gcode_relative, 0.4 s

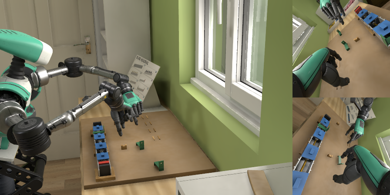R 523 -199 140, 16 -5 -99, 26 97 0, 41, tips 15 9 125, 15 85 126, 6 44 74, -10 40 66, -21 39 59. L 604 14 88, 16 -13 -98, -16 97 -15, 42, tips 15 -8 124, 15 -86 126, 6 -43 74, -10 -40 66, -21 -39 59. Base. Camera 387 -1540 686, 17 94 -30, 98 -19 -4

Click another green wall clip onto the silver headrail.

T1 G91 G1 X0.0 Y0.0 Z0.0 A0.0 B0.0 C0.0 S40.6
T2 G91 G1 X-0.7 Y0.3 Z0.4 A0.4 B0.0 C0.0 S41.8
M100 (base) 1.4 -83.3 -0.2
